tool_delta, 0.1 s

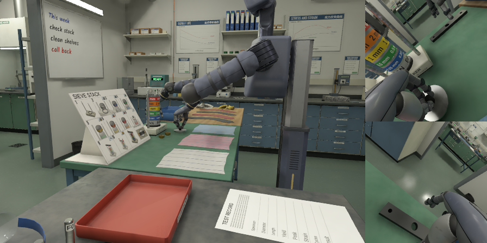R -192 267 1705, 0 100 0, -98 0 19, 95, tips 15 -9 124, 24 100 126, 6 102 125, -10 40 66, -21 39 60. L -8 296 1463, 0 100 0, 97 0 -26, 0, tips 17 -39 123, 26 -59 126, 5 -46 121, -10 -43 56, -22 -41 51. Base. Camera 1150, 0 18 98, 100 -1 0

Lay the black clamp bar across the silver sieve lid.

R500500504500500500499t500500501i500502500m500500500r500500500l500500500 L500500501500500500500t502472485i492528487m501499501r500500500l501500500 B500500500
